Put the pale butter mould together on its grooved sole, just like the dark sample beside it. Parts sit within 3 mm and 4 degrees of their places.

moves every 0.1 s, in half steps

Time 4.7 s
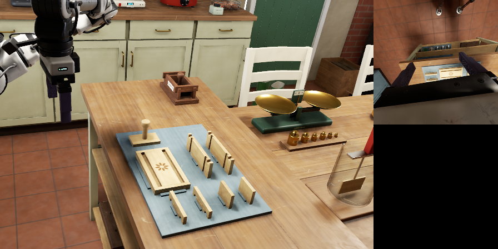C531 R443610434500600500450499587110e447574521

hold
B505498500
B517493500
B531487500
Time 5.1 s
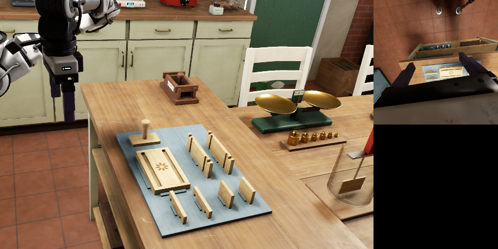C531 R447610435500600501450500587110e449574522

B540483500
B538484500
B527488501
hold
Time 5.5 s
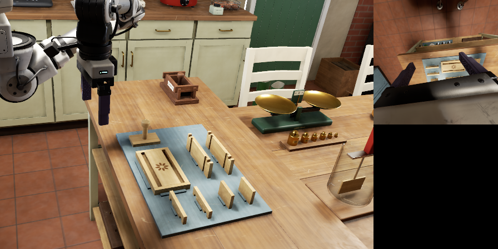C531 R463610437499600500450499587110e465574524

hold
hold
hold
hold
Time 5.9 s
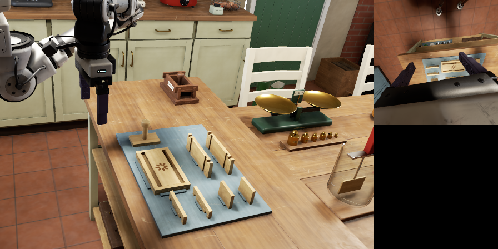C531 R462610437500600500450499587110e465574524

hold
hold
R507498505500490500460
R518496513500476500460
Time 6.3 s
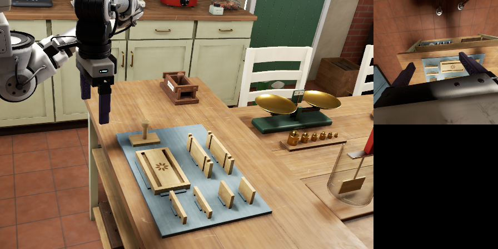C531 R463610437500600500446499584110e465573524

R531496528500454500460
R544496539500434500500e473500536
R552498548500418500460e474508540
R558500551500412500460e466500541
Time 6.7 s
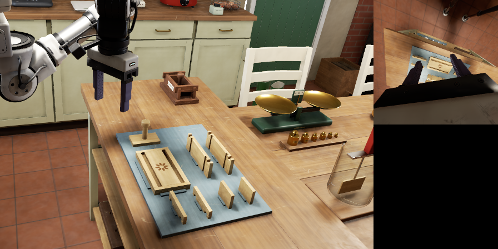C531 R472609446499600500413499549070e460573531

R562500552500410500460e471506537
R560500552500410500465e474506532
R562500552500408498500e471496527
R561500554500408498500e477502524
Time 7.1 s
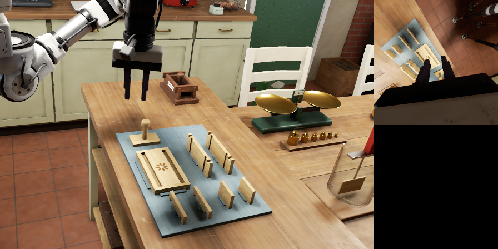C531 R483609455499600500400499494028e453573537

R559500554500410500500e480502521
R561500554500410500500e479496516
R562498552500408498500e488502512
R560500552500408498500e488500510
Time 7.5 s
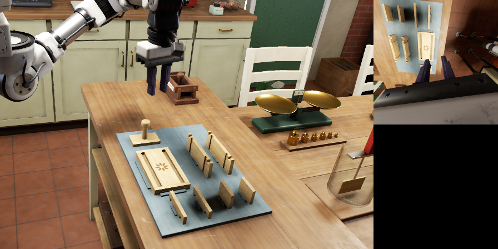C531 R497609468500600500430500428028e450574541

R560500552500410500500e491500506
R561500554500410500500e497504506
R560500552500408500500e498500502
R560500552500408498500e496492497
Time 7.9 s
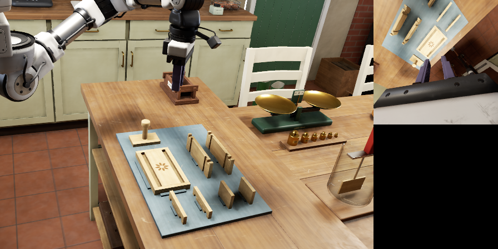C531 R509609479499600499489499401028e449574542

R559502554500410498500e506506499
R561506554500410500500e511508498
R562524552500408500500e509504496
R562540552500408500500
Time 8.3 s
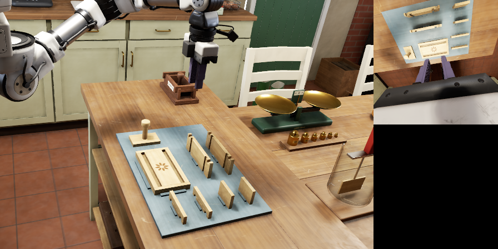C531 R522613490500600500551500414028e450575541

R559562554500410498500e512520502
R561580554500410498500e523546510
R562594552500408500500e525552509
R562596552500408500500e524544502
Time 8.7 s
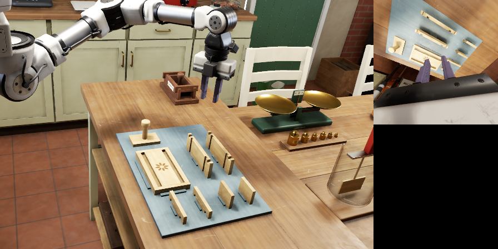C531 R534629501500600500593500463028e454582542

R559596554500408500500
R560596552500412498500
R555598547500420498500
R546596539500432498500
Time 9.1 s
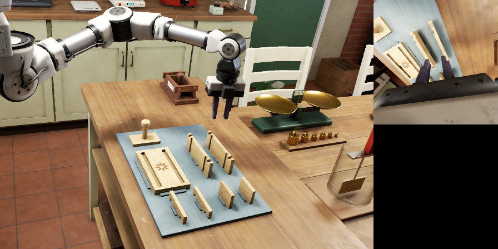C531 R544647510500600500599500517028e460590541

R530586526500454500500
R518574513500474500500
R508554503
R502534500
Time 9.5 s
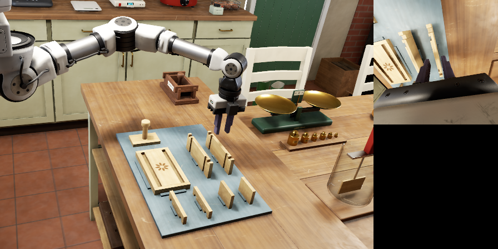C531 R549663514499600500592501539028e463597540

R500514500500500498500
hold
hold
R500500500
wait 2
R503514492
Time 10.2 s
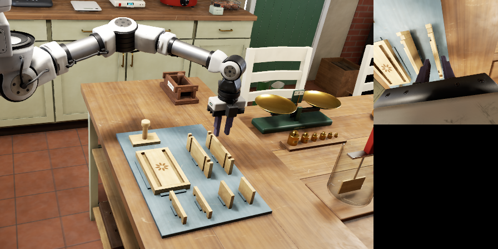C531 R549664514500600500592500539028e463598541

R504532487
R504550489
R503556494
R500552498
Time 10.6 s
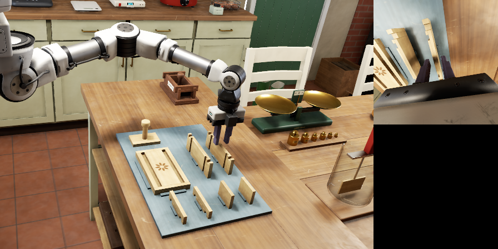C531 R549673512500600500592500539028e464603540

R500542500500500500472
R500526500
R500510500
R500502500
